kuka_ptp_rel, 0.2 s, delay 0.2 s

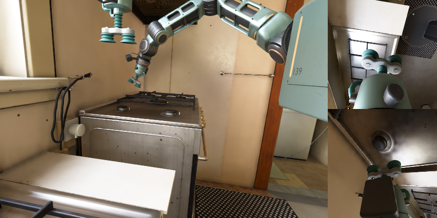R joints 134 27 11 87 28 -17 73, 662 -429 254, 40 -13 -91, -87 26 -42, 40. L joints 146 2 42 96 34 -48 91, 524 44 365, 4 -6 -100, -99 11 -5, 40. Torso joints 731. Camera 364 379 304, 17 -97 -20, -98 -18 5

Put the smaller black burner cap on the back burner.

; hold
